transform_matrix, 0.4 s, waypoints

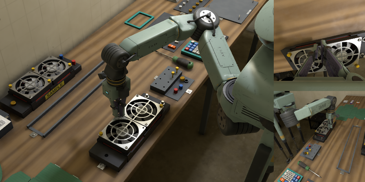R 612 127 80, 1 0 -100, -17 -99 0, 7. Base. Camera 20 813 1025, 43 -59 -68, -80 -60 1
matrix: 0.985 -0.170 0.006 0.612 -0.170 -0.985 0.003 0.127 0.006 -0.004 -1.000 0.080; gripper: 0.007
base: 0.000 0.000 0.000

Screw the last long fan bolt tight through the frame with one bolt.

matrix: 0.396 -0.918 0.003 0.607 -0.918 -0.396 0.006 0.122 -0.004 -0.005 -1.000 0.080; gripper: 0.000
